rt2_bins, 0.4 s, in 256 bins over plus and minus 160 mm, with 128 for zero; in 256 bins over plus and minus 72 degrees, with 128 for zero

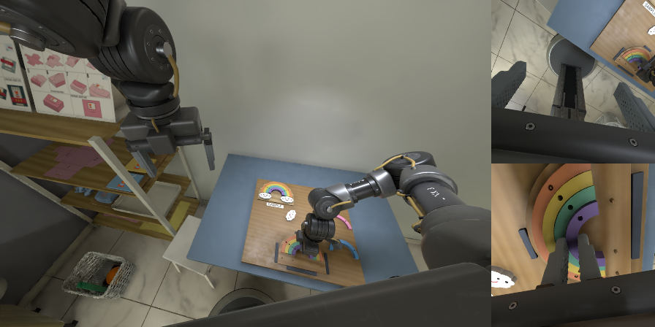R 305 -280 878, 0 0 -100, -94 35 0, 13. L 378 81 1349, 0 0 -100, 0 -100 0, 110. Base. Camera 129 -13 1604, 68 -11 -73, -16 -99 0

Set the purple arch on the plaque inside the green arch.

0 128 128 127 128 128 128 239 128 128 128 128 128 128 0 128 128 128
